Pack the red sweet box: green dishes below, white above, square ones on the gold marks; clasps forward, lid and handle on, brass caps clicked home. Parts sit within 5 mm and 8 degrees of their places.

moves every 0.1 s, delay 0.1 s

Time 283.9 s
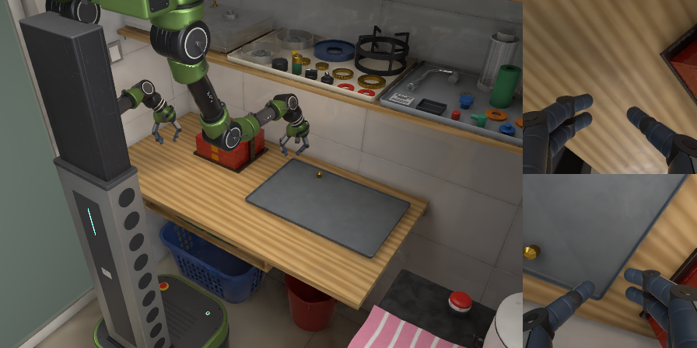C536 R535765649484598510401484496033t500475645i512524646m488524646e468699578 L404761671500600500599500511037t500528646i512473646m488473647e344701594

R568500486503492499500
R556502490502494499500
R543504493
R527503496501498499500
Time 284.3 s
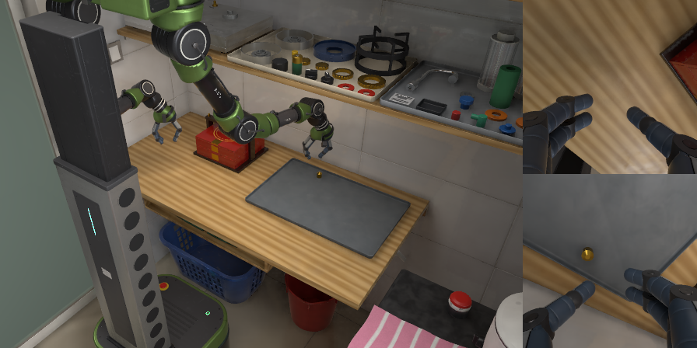C536 R554766644483598512402485487033t500475645i512524646m488524646e481694581 L404761671500600500599500511037t500528646i512473646m488473647e344701594

hold
hold
hold
hold
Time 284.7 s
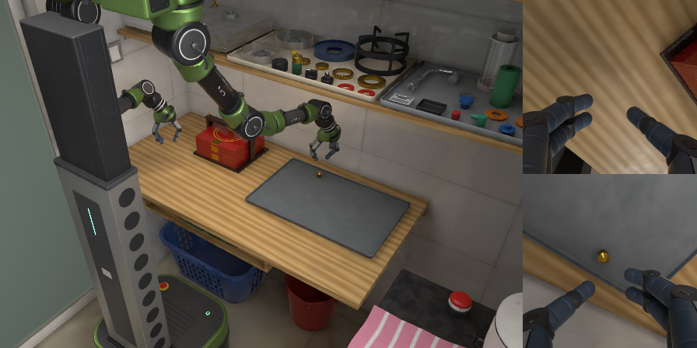C536 R561767643483598512402485485033t500475645i512524646m488524646e486691583 L404761671500600500599500511037t500528646i512473646m488473647e344701593

hold
hold
hold
R499499501
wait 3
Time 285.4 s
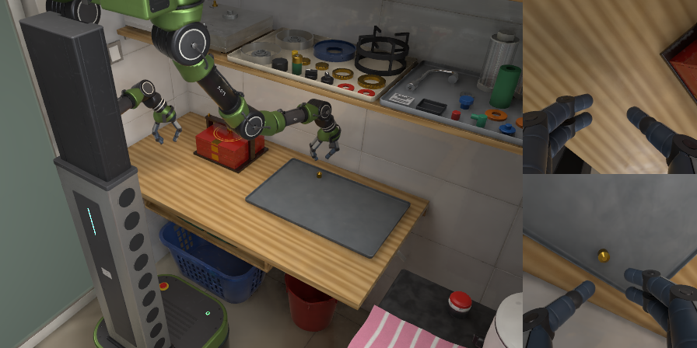C536 R561767644484598512402486485033t500475645i512524646m488524646e486691583 L404761671500600500599500511037t500528646i512473646m488473647e344701594

hold
R499502499 L499502499
R499508499e500509500 L499508499e500509500
R499517499e500518500 L499517499e500518500
R499524499e499526500 L499524500e500526501
R499525499e499528500 L499526500e500528501
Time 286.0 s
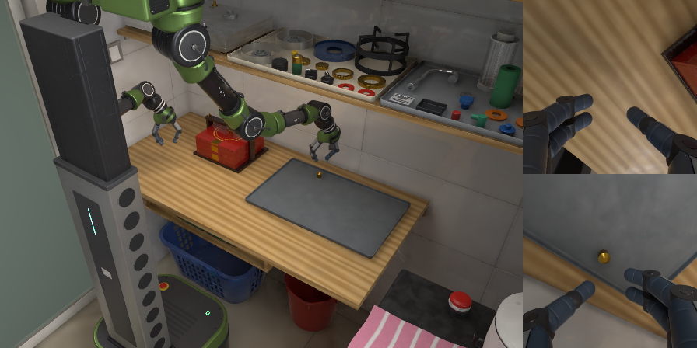C536 R561769644484598512402486485033t500475645i512524646m488524646e486692583 L404763671500600500599500511037t500528646i512473646m488473647e344703593

R499521500e500522500 L499521500e500523501
hold
hold
hold
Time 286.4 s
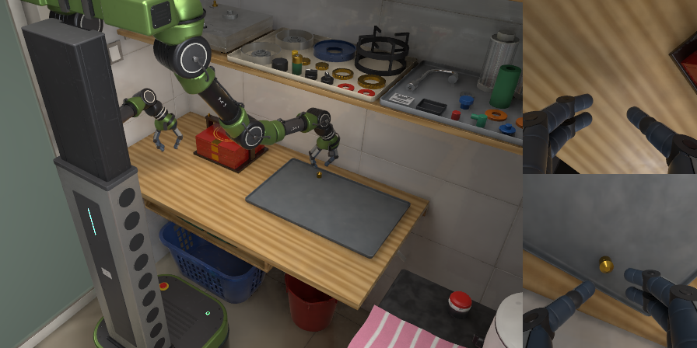C536 R561776644484598512402485485033t500475645i512524646m488524646e486700583 L404770671500600500599500511037t500528646i512473646m488473647e344711593

hold
R499512499500500499500
R500524498500501499500
R499533498
